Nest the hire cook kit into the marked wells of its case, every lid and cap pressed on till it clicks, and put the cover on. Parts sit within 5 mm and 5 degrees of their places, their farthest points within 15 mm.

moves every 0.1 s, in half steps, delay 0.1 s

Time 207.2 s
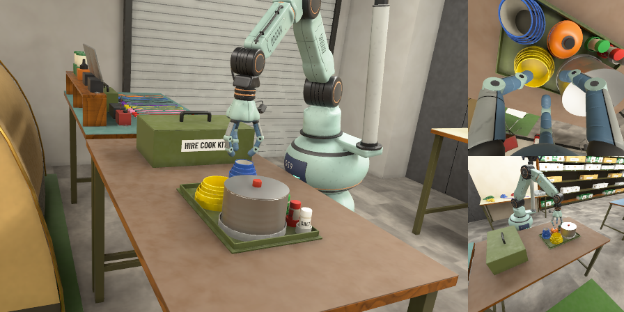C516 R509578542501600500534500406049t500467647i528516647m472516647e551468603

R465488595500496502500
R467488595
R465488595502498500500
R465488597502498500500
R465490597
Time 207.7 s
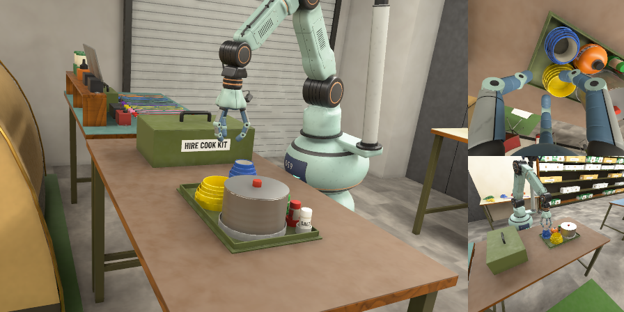C516 R500575568500600499537499407050t500467646i528516647m472516647e552461618

R465490595502498500500
R465488595502496500500
R465488595
R465488595500498502500
R465488595500498502500
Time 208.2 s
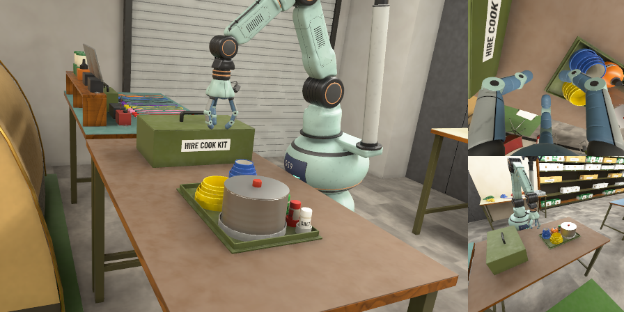C516 R490572595500600499539500408050t500467646i528516647m472516647e553458628

R465490595502496500500
R465490595
R465488597502498500500
R465488595500498502500
R463488595500498502500
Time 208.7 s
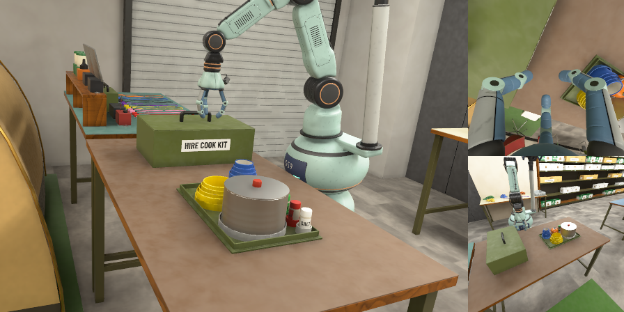C516 R481569622500600499541499409050t500467646i528516647m472516647e551458635

R465490595502498500500
R465490597502498500500
R465490595502498502500
R469494582502498502500
R477502567
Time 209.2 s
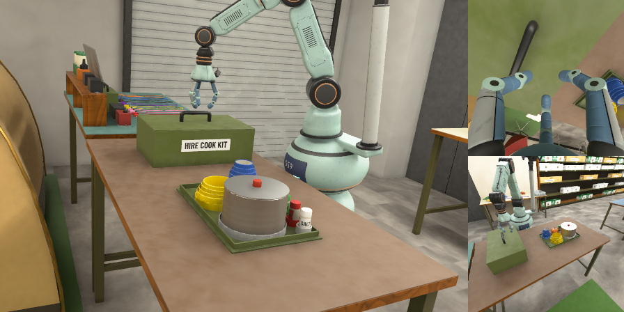C516 R471566648499600499543500410050t500467646i528516647m472516647e545460642

R484510541500498500500
R493518517
R499512504
hold
hold
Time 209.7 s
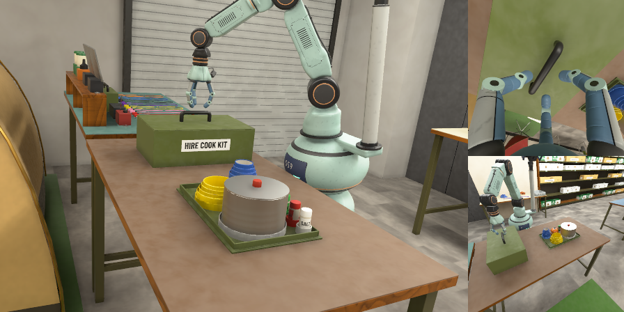C516 R468568656499600499544500410050t500467646i528516647m472516647e542462644

hold
R498512500502500502500
R498524500
R500536498
R500542500
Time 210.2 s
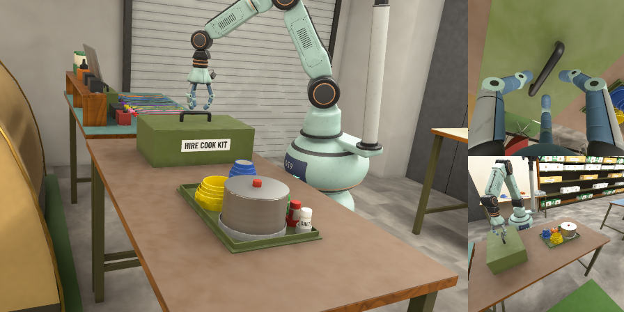C516 R468572656499600501544501410050t500467646i528516647m472516647e540463644

R500532500
R500520500
R502510500
hold
R500500500
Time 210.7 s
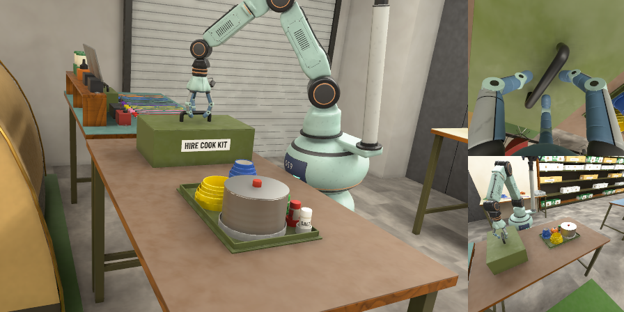C516 R468578656499600500544501410050t500467646i528516647m472516647e538464644

hold
Rt500505500i495497500m504497500
hold
Rt500505500i495497500m504497500
Rt500505500i495497500m505498500
Rt500505500i495497500m505498500
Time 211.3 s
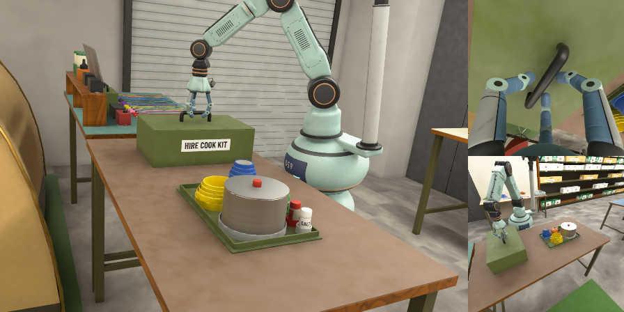C516 R468578656499600500544501410037t500473646i522513647m477513647e538464644

Rt500505500i495497500m505498500
Rt500505500i495497500m504497500
Rt500505500i495497500m504497500
Rt500505500i495497500m504497500
Rt500499500i495497500m505497500
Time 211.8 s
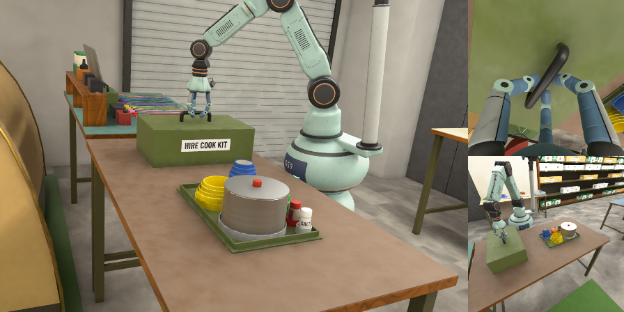C516 R468578656499600500544501410022t500480647i515509647m483509647e538464644

Rt500499500i495497500m505497500
Ri494497500m505497500
Ri494497499m505497500
Ri494496499m505497500
Ri494496499m506497499
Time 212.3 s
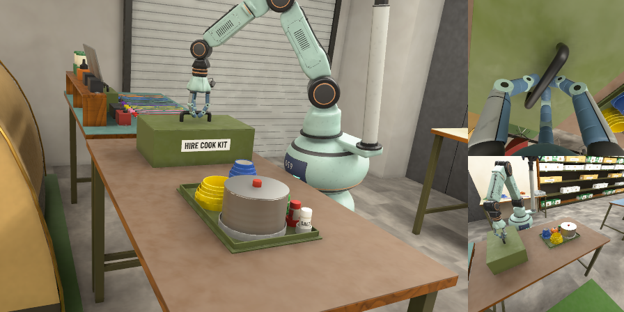C516 R468578656499600500544501410013t500479647i509506648m489506648e538464644

Rm506496499
Rt500502499i497497498m503498498
Rt500514494i484490488m516490489
Rt500524487i471482474m528483475
Rt500531481i465479463m535479465
hold
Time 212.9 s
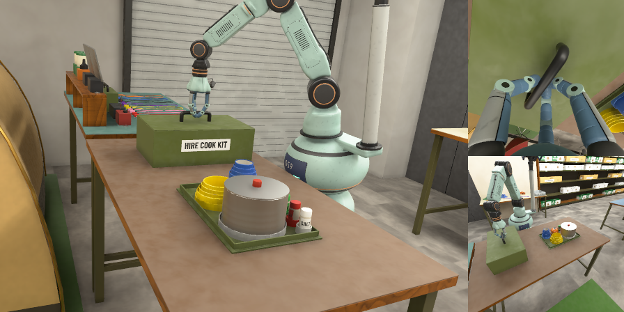C516 R468579656499600500544501410004t500482646i505503646m494504646e538465644

R500488500i466480466m533481467
R500478500t500528482
R502464500
R502454498
R503440491500504500500
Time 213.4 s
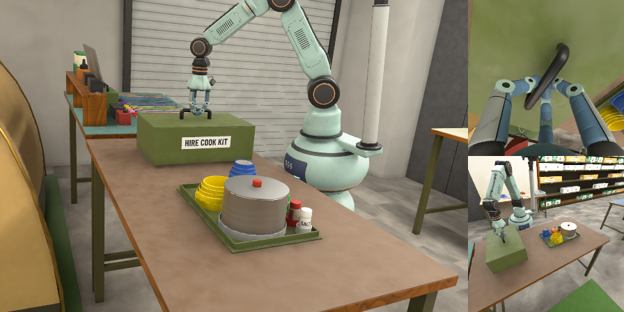C516 R468574656499600500544501410003t500483645i504503646m494503645e541463644

R505434483500506500500
R515436465500512500500
R520438448500518500500
R524446437500520500500
R525454433500522500500
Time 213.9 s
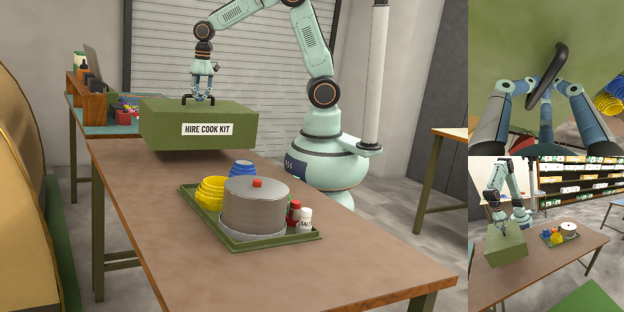C516 R472558647499600500534501406003t500483645i504503646m495503645e551457640

R527460431500526498500
R527464429500526500500
R526468425500526500500
R528470424500526500500
R528474424498526500500
